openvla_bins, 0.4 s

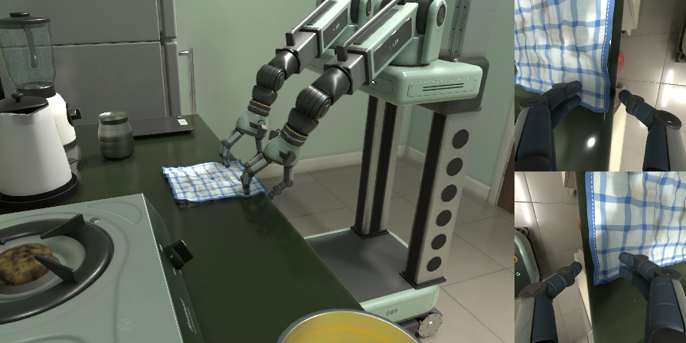R -52 -21 1167, -35 92 19, -86 -23 -46, 52, tips 0 -35 145, 12 34 147, -12 35 147. L 7 45 1022, -47 79 39, 84 27 46, 52, tips 0 35 145, 12 -34 147, -12 -36 147. Camera 462, 0 -91 -41

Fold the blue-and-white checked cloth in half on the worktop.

131 128 129 123 123 139 82 128 133 128 128 123 128 128 128 128 131 127 129 125 123 139 88 128 123 128 128 133 128 128 124 127
